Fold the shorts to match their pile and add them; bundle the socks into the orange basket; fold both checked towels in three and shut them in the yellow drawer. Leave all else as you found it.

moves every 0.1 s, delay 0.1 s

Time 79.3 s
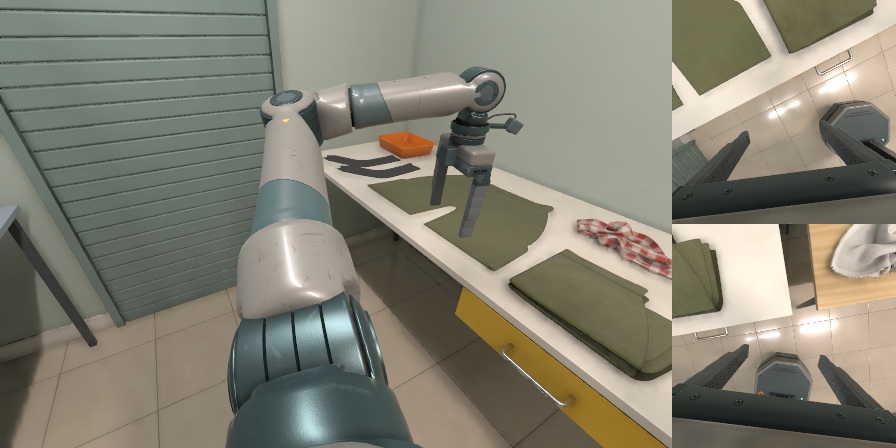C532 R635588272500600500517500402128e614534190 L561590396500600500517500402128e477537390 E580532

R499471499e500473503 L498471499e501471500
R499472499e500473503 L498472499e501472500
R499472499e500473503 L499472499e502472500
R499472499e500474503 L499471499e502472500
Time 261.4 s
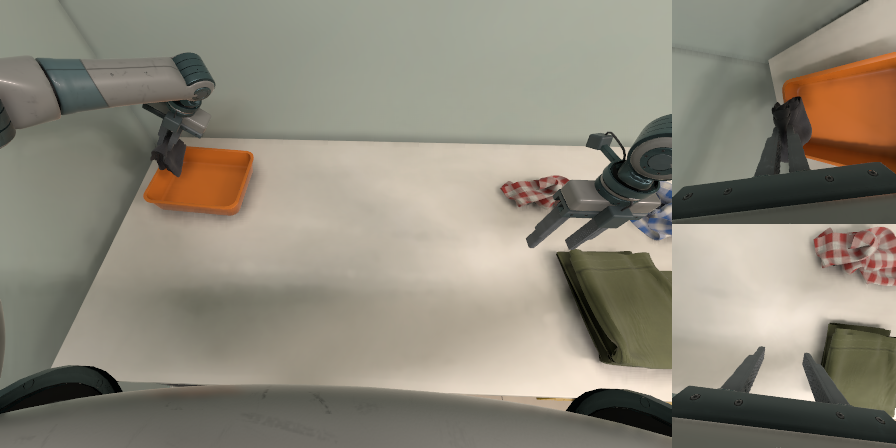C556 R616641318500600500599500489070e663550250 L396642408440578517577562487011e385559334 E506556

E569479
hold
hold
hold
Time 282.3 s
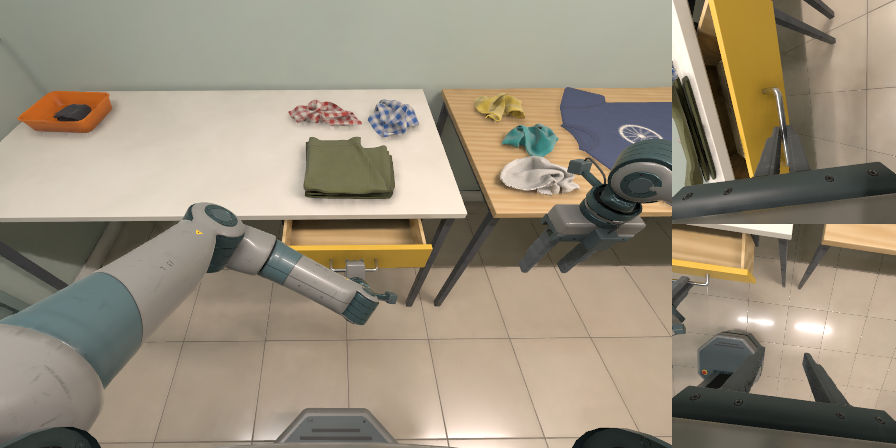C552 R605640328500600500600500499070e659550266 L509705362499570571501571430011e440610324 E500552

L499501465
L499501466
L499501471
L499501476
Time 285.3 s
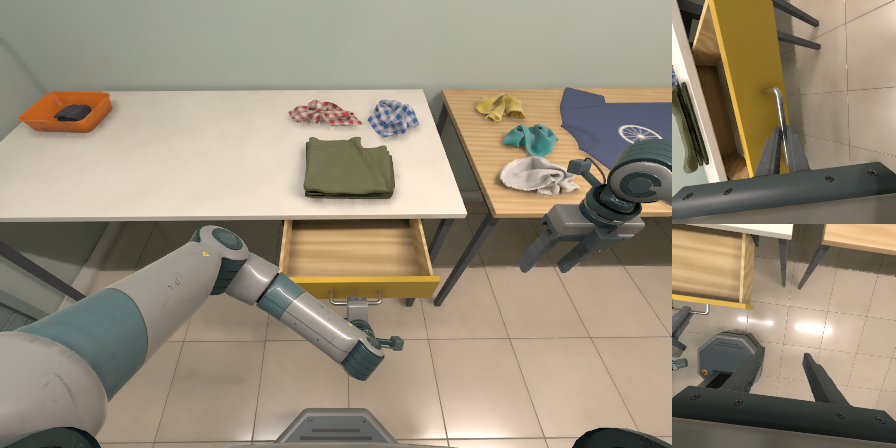C552 R605641329500600500600500499070e659550267 L510705337499570572501572430011e442618319 E500552

L499502487
L499502487
L499502487
L499502487
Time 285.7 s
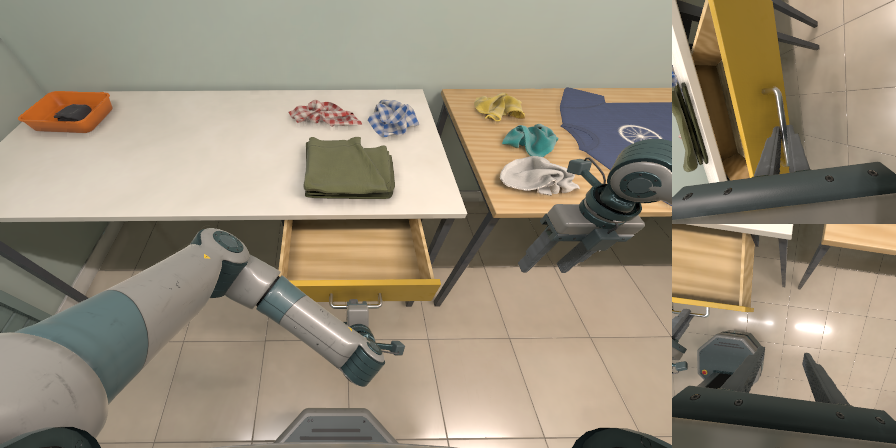C552 R605640329500600500600500499070e659550267 L510705335499570572501572430011e442619318 E500552

L499502488
L499502488
L499502487
L499502487
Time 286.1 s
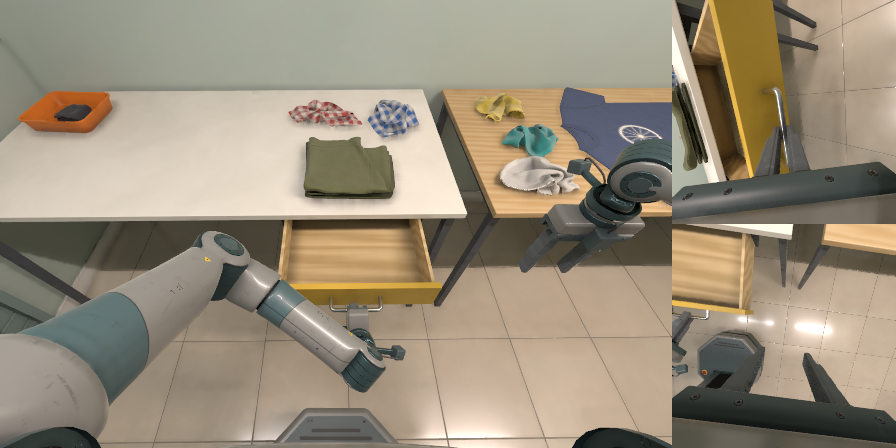C552 R605640329500600500600500499070e659550267 L510705332499570572501572430011e442620317 E500552

L499502487
L499502487498500501500e505501500
L499502487e505501500
L499502487e504501499
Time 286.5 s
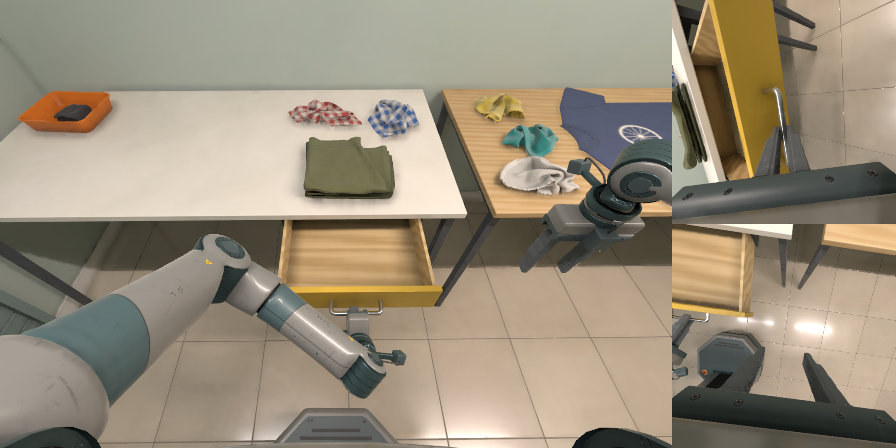C552 R605640329500600500600500499070e659551267 L510705330499570572501572430011e443620317 E500552

L499502487
L499502487
L499502487
L499502487
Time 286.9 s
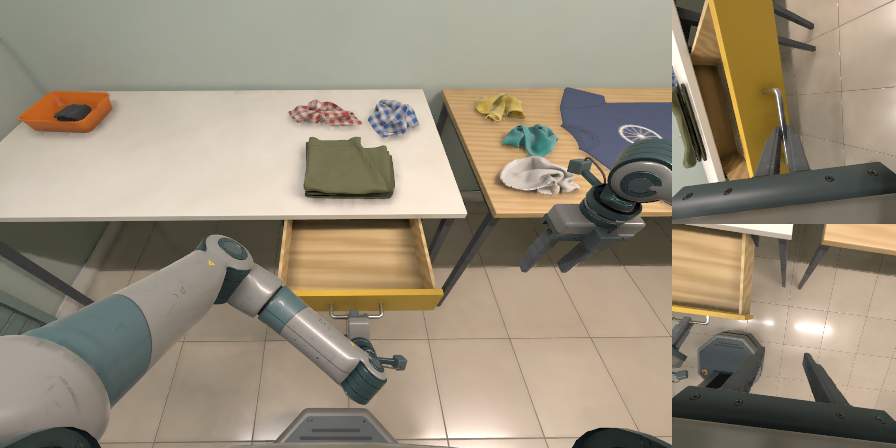C552 R605640329500600500600500499070e659550267 L510705327499570572501572430011e443621316 E500552

L499502487
L499502487
L499502487
L499502487
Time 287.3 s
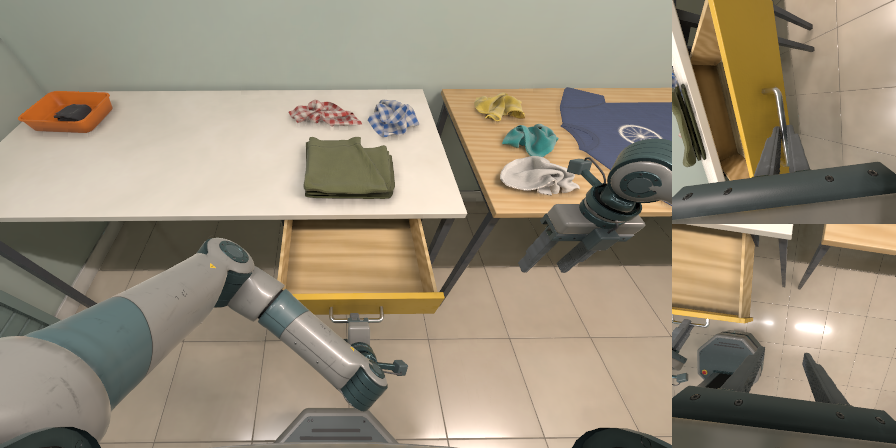C552 R605640329500600500600500499070e659550267 L510705325499570572501572430011e444622315 E500552

L499502487
L499502487
L499502487
L499502487498501501500
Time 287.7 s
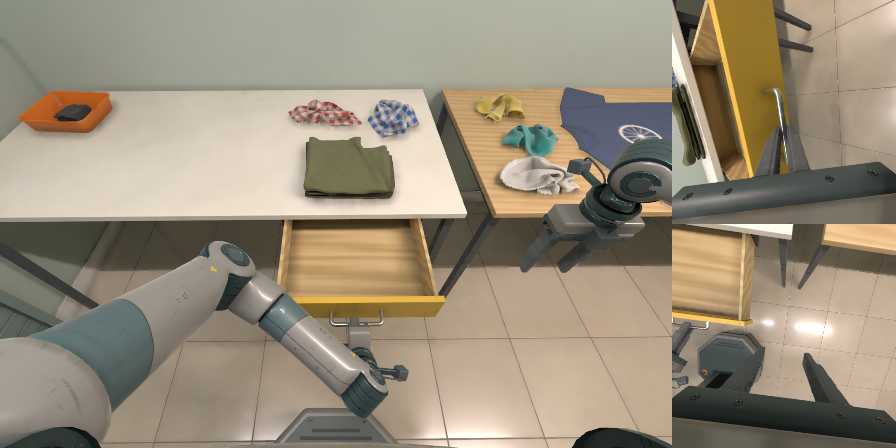C552 R605640329500600500600500499070e659550267 L510705322499570572501572430011e444624314 E500552

L499502488
L499502488
L499502488
L499502487
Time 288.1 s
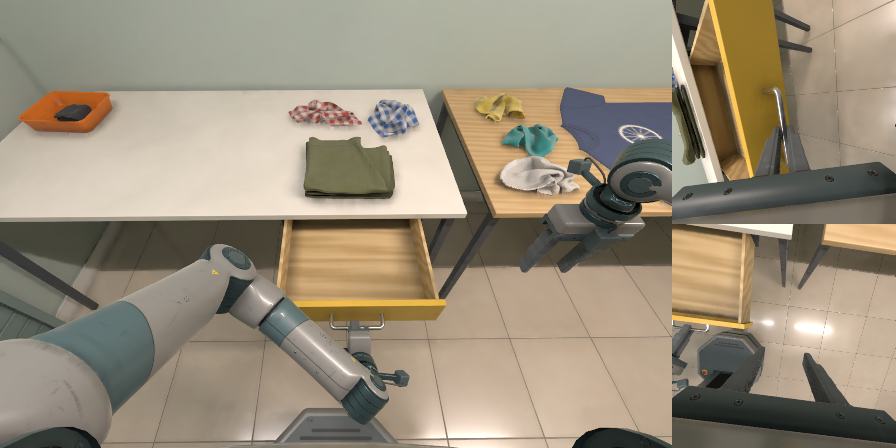C552 R605640329500600500600500499070e659550267 L510705320499570572501572430011e445625313 E500552

L499502487
L499502487
L499502487
L499502487
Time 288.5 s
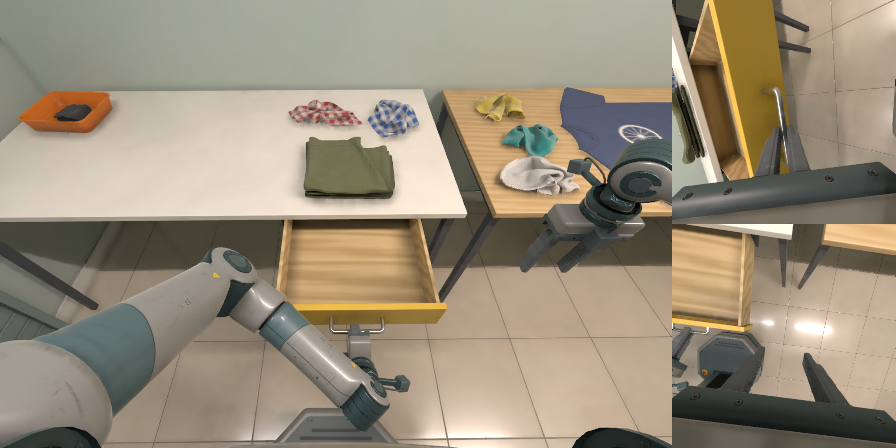C552 R605640329500600500600500499070e659550267 L510705317499570572501572430011e445626312 E500552

L499502487e504501499
L499502487
L499503488
L499503488
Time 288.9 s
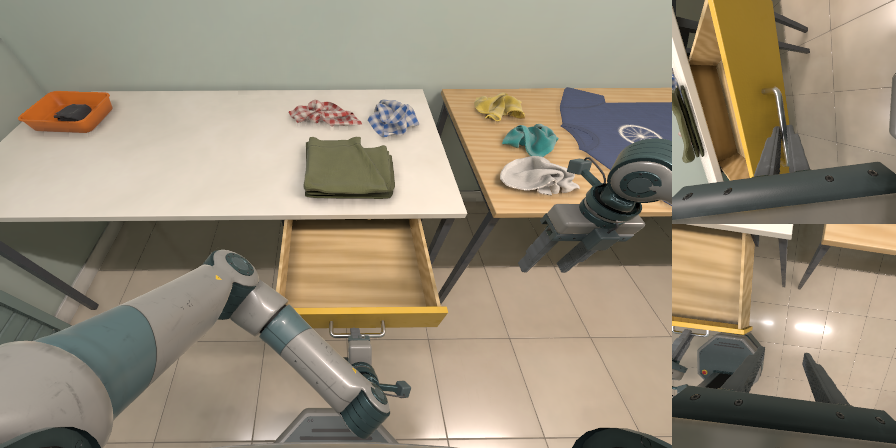C552 R605640329500600500600500499070e659550267 L510705315499570571501571430011e446626311 E500552

L499503488497501501500
hold
hold
hold
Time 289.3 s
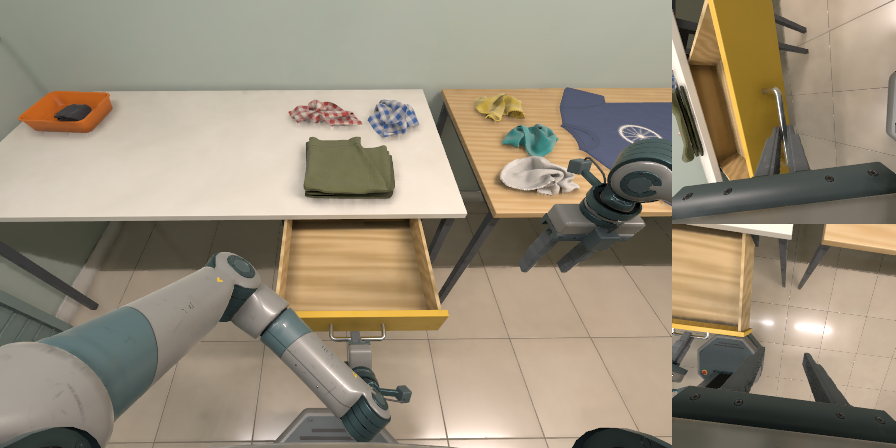C552 R605640329500600500600500499070e659550267 L510705313499570571501571430011e446627311 E500552

L499499499500500500500
hold
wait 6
L499499499500500500518
hold
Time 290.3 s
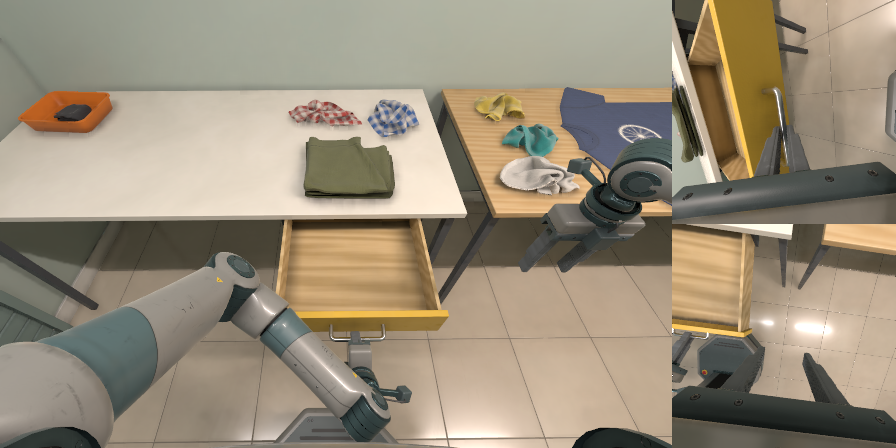C552 R605640329500600500600500499070e659550267 L510705313499570571501571430011e446627311 E500552

hold
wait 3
R497499499 L500500495499500501500
R495498499500500500497 L501501491498501501500
R491498499 L501499487497501501500
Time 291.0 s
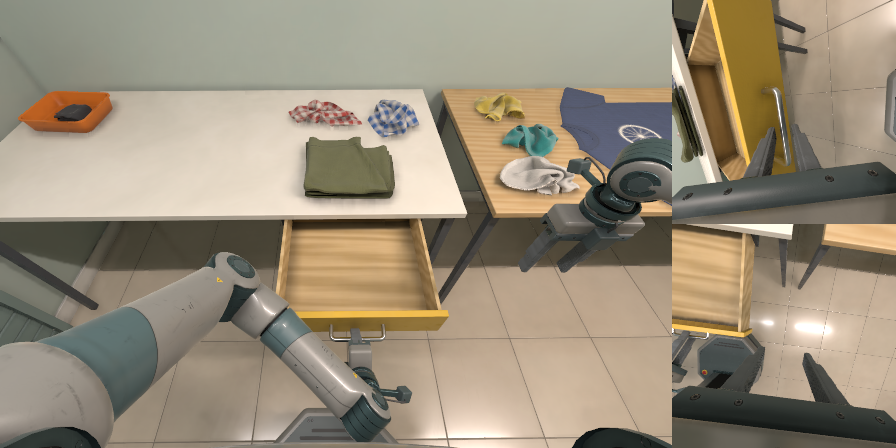C552 R605640329500600500600500499067e659550267 L510705312499571570500570429029e446627310 E500552

R488498499 L501496487
R485498500500499500500 L500492487498500500500
R484498501500499500495 L500491487498500500500
R483498501 L499489488498500500500
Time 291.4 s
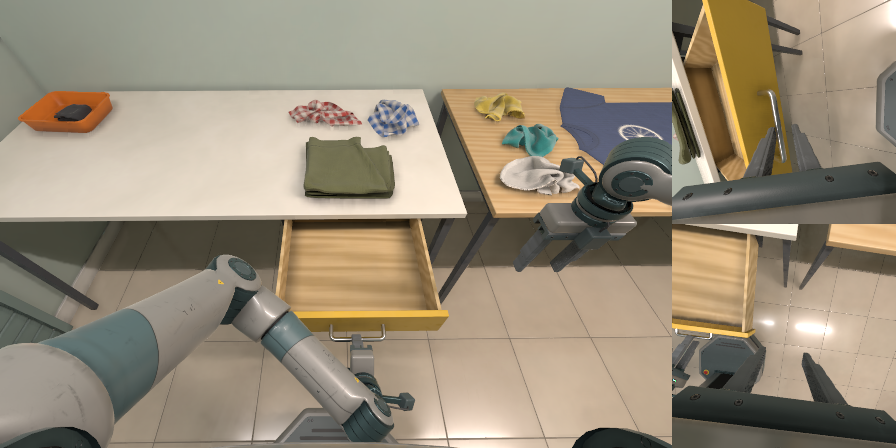C552 R601640329500600500600500500062e658550271 L510704308499573568500568427029e447628310 E500552

R483499501 L498488489498500500500
R483499502501499500500 L498487491498500500500
R483499503501499500497 L498486494498500500503
R483499504 L497485497496497498500e497494506
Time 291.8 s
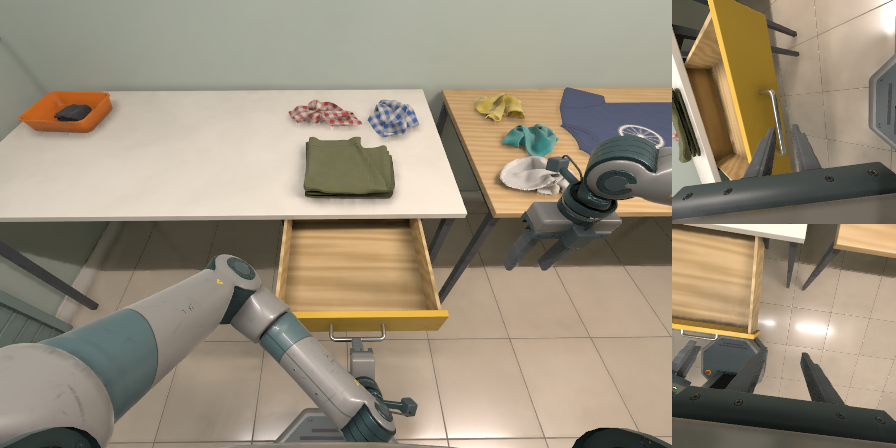C552 R596640330500600500600500501059e657550274 L510700305499575567500567425029e446628310 E500552

R482499505 L496483499495493496500
R482499506 L492481501493490494500
R482499507500500500497 L488478503493490494503
R482500508 L484476504493490494500
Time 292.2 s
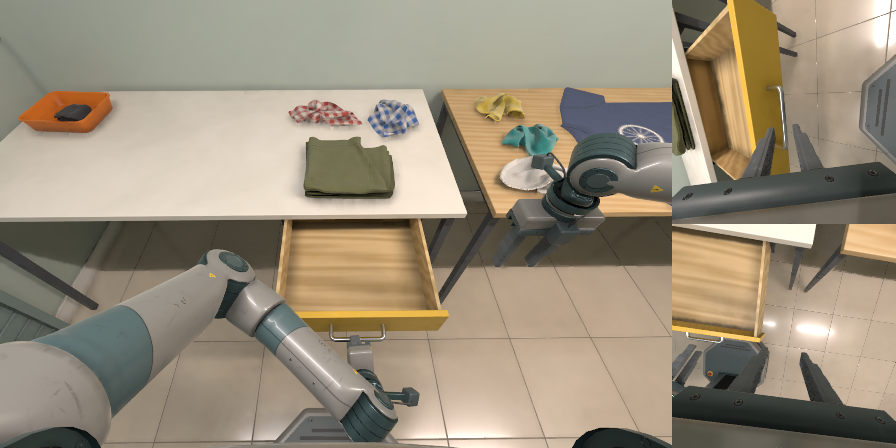C552 R589640332500600500600500501056e653550281 L508693305497580560511560421035e442625312 E500552

R481500508 L482473506493489494500
R482501509 L479472507493489493500
R482501509e487497522 L477470508493489493503e467487510
R482501510 L475470509493489494500
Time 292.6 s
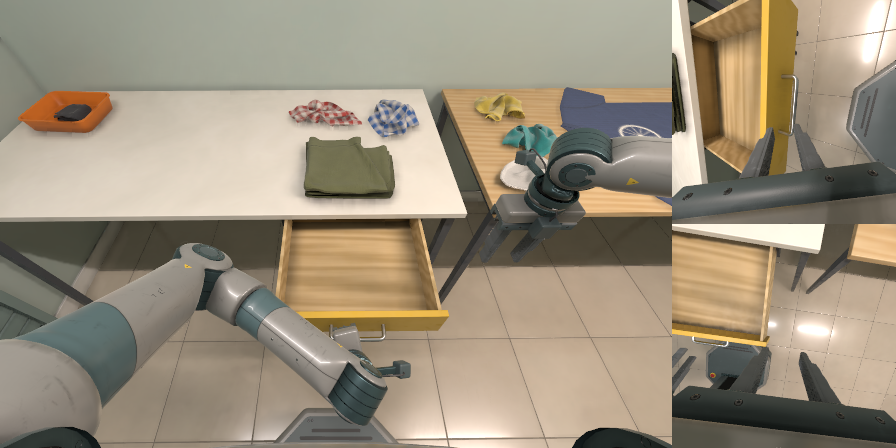C552 R584640335500600500600500501056e651550287 L502685307497585553523553418038e434624314 E500552

R482501510500500500496 L475470510493489494500
R482501510 L475471511493489494500
R483502511 L475471511493489494504e463482507
R483502511 L476472511493490494500e466472513
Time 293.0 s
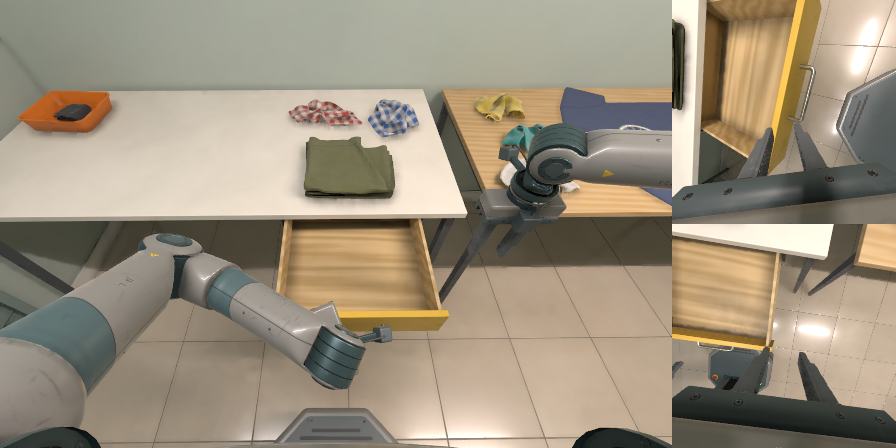C552 R578641340500600500600500501052e646549295 L493674311497590544540541418042e419617317 E500552

R484502511 L477474511493490494500e469463518
R485502511 L479477511493489493500e469465515
R486502511500500500497 L481480510493488493503
R487502512501499500500 L483483510493486494500
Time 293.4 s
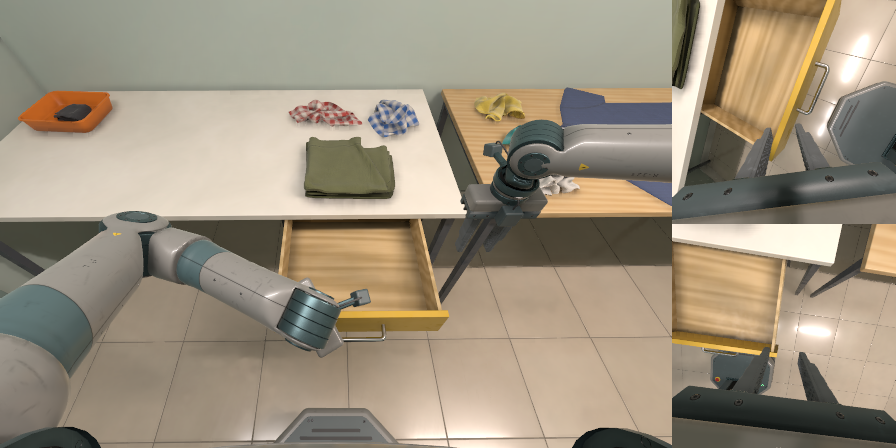C552 R573643344500600500600500501051e641549301 L486666315499593536553531421045e408607322 E500552

R488501512501497500500 L485485511494483495500e479484502
R489501514501496500500 L487487513494481496500e485479506
R490502515500496500500 L489488515494479496500e487480506
R490503518500496500500 L490488518494478496500
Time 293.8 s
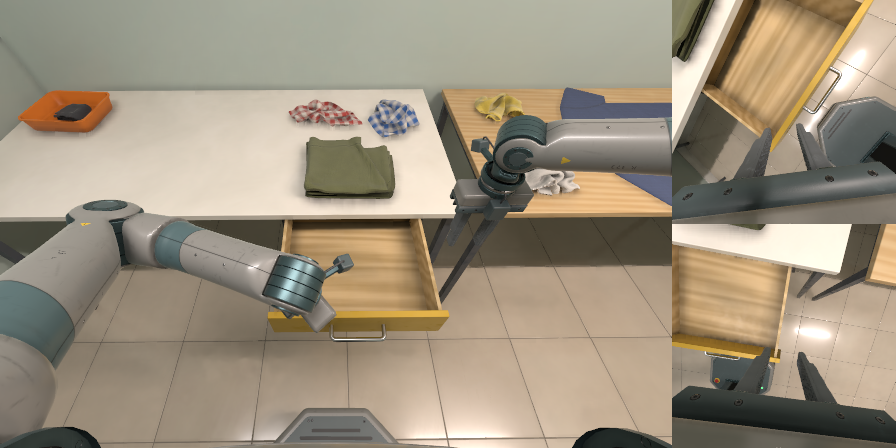C552 R569644349500600500600500505049e638550306 L481661319498596528571522433045e402601323 E500552

R491503519500495500500 L491488520494478496500
R491503521500495500500 L492488523495478496500
R493503522501495500500 L494489524495478496503
R493503524501495500500 L495489526495478496500
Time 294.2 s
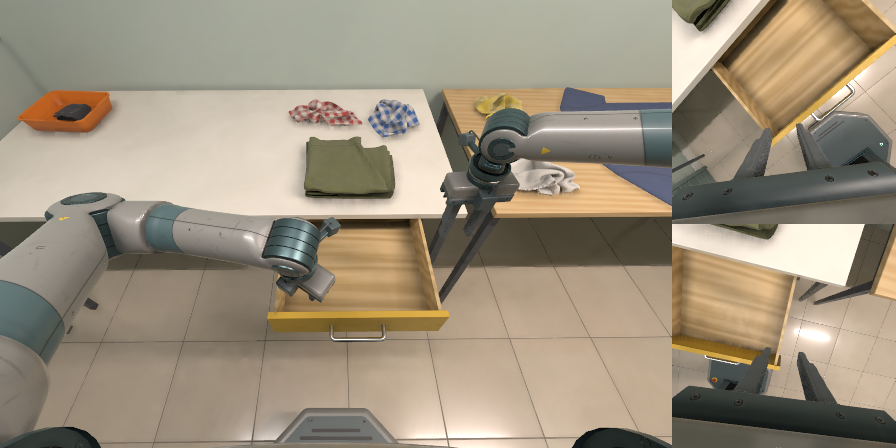C552 R567645355500600499600500510049e634550309 L479657326496598522585515450046e399599322 E500552

R495503525501495500500 L496490529495478496500
R495504526500496500500 L497490531495478496500
R496504527500496499500 L498491533495478496500
R497504528500496500500e482501516 L499492534495478496500
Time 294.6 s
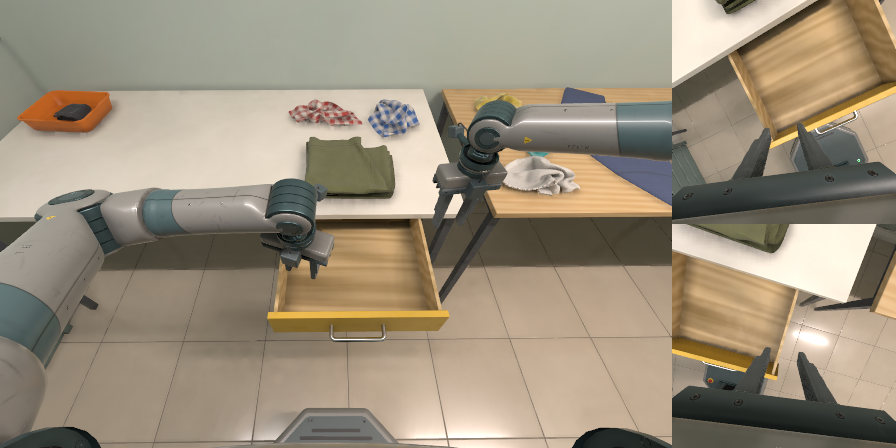C552 R565647365500600499599500516049e628552315 L478654338496599513597507477048e397597323 E500552

R498504529501495500500e482501515 L501493535495478496500
R498504530501495500500e480504516 L502493536495478496500
R499505530501495500500 L503494536495479496500
R499504530501496500500 L503495535496480496500
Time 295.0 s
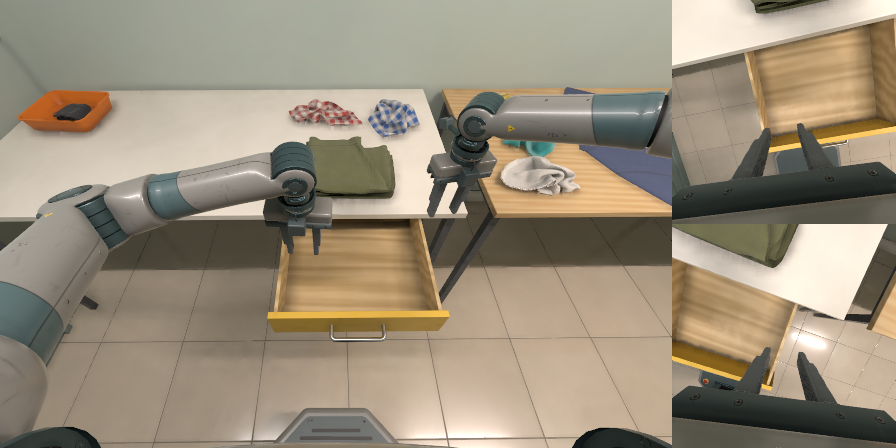C552 R564649376500600499598500522049e622553320 L479652350498600505600502503048e399596324 E500552

R500504527501496500500 L504497532496482497500
R500502522 L503498526497485497500
R500502516501498499500 L502499520498488498500e508496505
R500500509 L501499511
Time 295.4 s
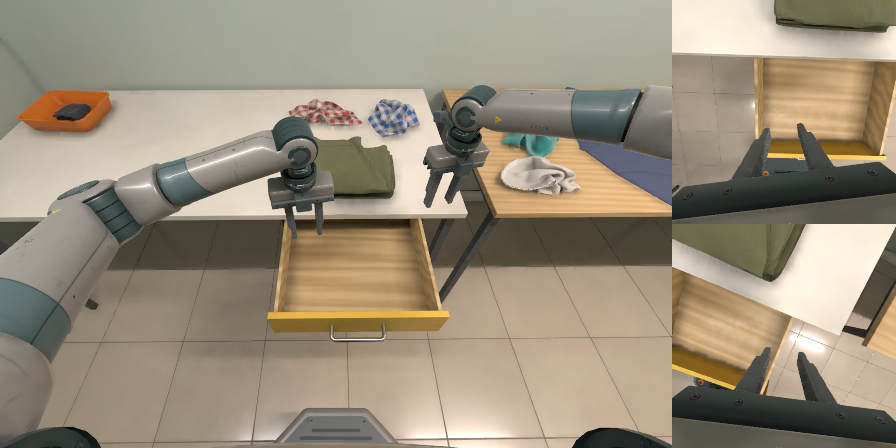C552 R564650384500600500597500525049e617555323 L480651360501600500597499522048e402595325 E500552

R500499503500499500500
L500499500
R499499499
hold
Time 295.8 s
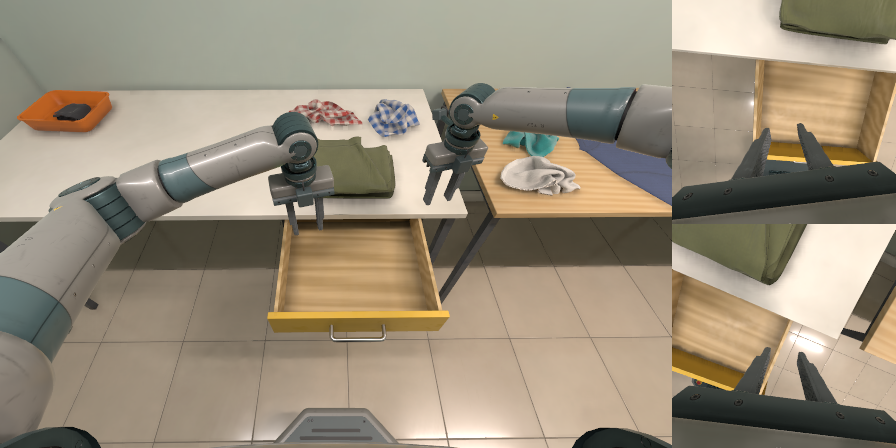C552 R564650385500600500597500526049e617555323 L480651362501600500597499525048e402594326 E500552

hold
B502504500
B506511499
B512520497
B517527496
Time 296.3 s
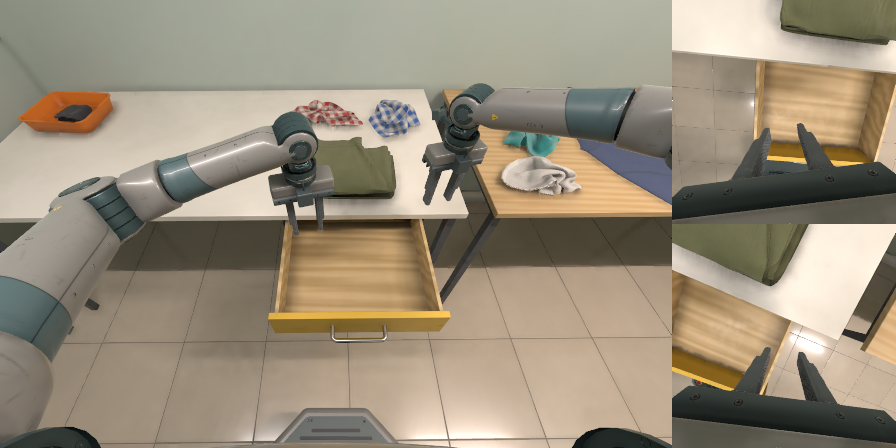C552 R564650386499600500597501526049e615555324 L480651362501600500597499525048e401594327 E500552

B521535496
B524541496
B528547495
B531551494
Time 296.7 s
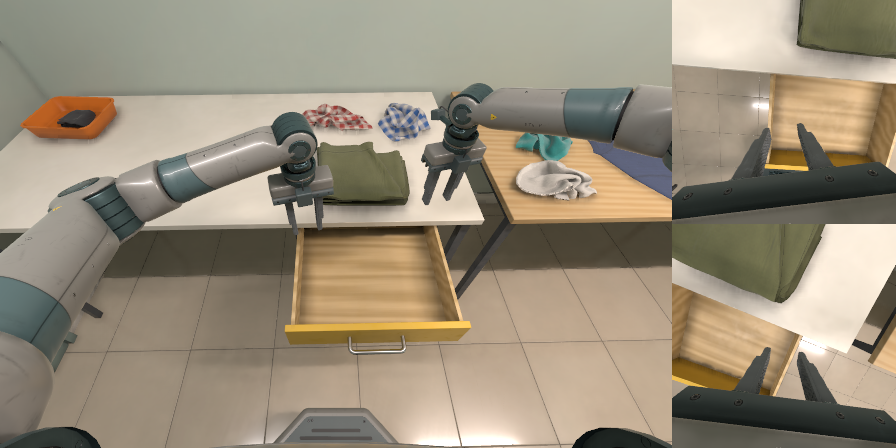C552 R564650386500600500597500526049e614555325 L480651362501600500597499525048e399594328 E500552

B534556494
B535559494
B536561494
B537561493
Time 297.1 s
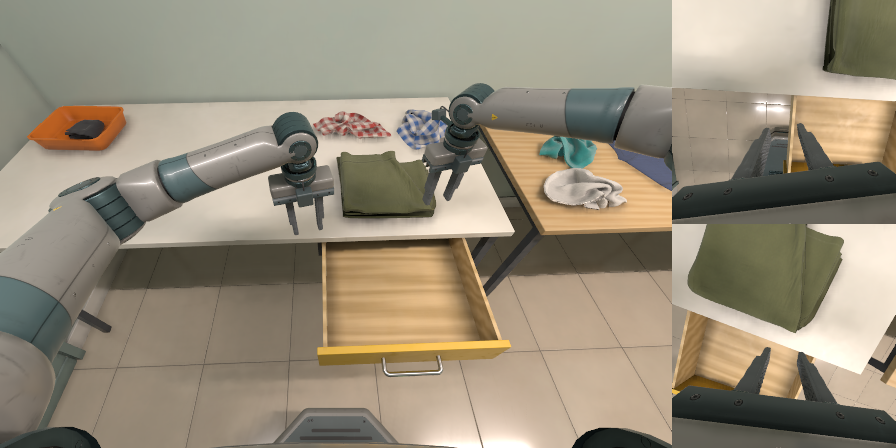C552 R564650386500600500597500526049e613555325 L480651362501600500597499525048e399594328 E500552

B537561493
B536560493
B534557494
B532554494
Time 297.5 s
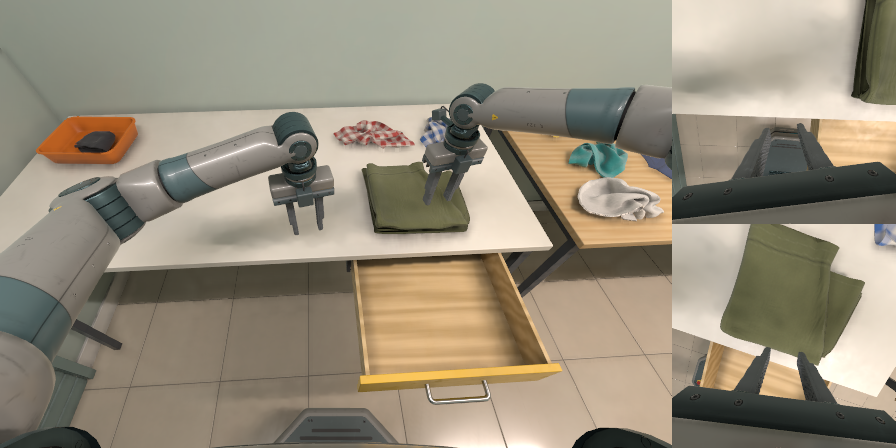C552 R564650385500600500597500526049e617555323 L480651362501600500597499525048e403594326 E500552

B530550495
B527544495
B523538496
B518531496
